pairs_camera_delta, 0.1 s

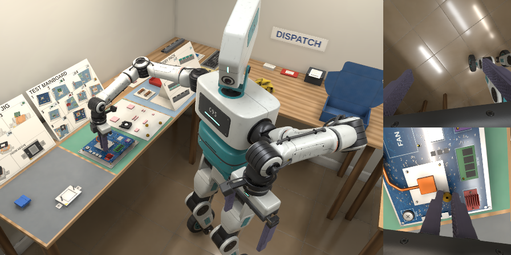R -438 98 1552, -5 77 64, 65 51 -56, 16. L 142 265 836, -5 77 64, -54 -56 63, 128. Base. Camera 1146, 5 -77 -64

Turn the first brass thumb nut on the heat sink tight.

R: position x=+0 y=+0 z=+0 rotation rx=-1.5 ry=+21.1 rz=+17.6 grip=-16 | L: position x=+0 y=+0 z=+0 | base forward=+0 left=+0 turn_left=+0.0
